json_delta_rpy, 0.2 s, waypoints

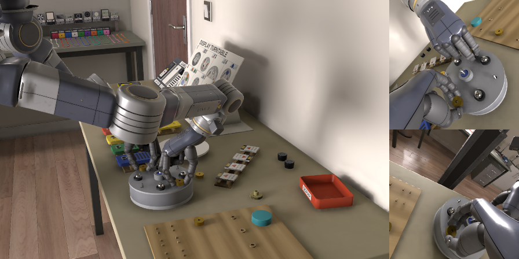R 467 -44 65, 0 0 -100, -99 14 0, 17, tips 15 31 124, 24 63 125, 6 63 124, -10 40 63, -21 39 57. L 382 58 64, 0 0 -100, -99 14 0, 16, tips 14 -31 124, 24 -62 125, 6 -61 124, -10 -40 64, -21 -39 57. Base. Camera 344 -1062 596, 15 92 -36, 99 -17 -2

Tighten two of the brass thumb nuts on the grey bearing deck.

{"right": {"position": {"x": -0.4, "y": 0.2, "z": 0.7}, "rotation": {"roll": 0.0, "pitch": 0.0, "yaw": -24.5}, "grip": 0.02, "thumb": {"thumb_x": 1.0, "thumb_y": 12.0, "thumb_z": -4.0}, "index": {"index_x": -1.0, "index_y": -6.0, "index_z": -2.0}, "middle": {"middle_x": 0.0, "middle_y": -3.8, "middle_z": -0.7}, "ring": {"ring_x": 0.0, "ring_y": 0.1, "ring_z": -2.3}, "little": {"little_x": 0.5, "little_y": 1.1, "little_z": -2.1}}, "left": {"position": {"x": 0.4, "y": 0.5, "z": 0.2}, "rotation": {"roll": 0.0, "pitch": 0.0, "yaw": -24.5}, "grip": 0.01, "thumb": {"thumb_x": 2.0, "thumb_y": -16.0, "thumb_z": -5.0}, "index": {"index_x": -1.0, "index_y": 9.0, "index_z": -3.0}, "middle": {"middle_x": 0.0, "middle_y": 6.0, "middle_z": -2.0}, "ring": {"ring_x": 0.0, "ring_y": 0.0, "ring_z": -3.0}, "little": {"little_x": 1.0, "little_y": -1.0, "little_z": -2.0}}, "base": {"forward": -0.1, "left": 0.5, "turn_left": 0.0}}
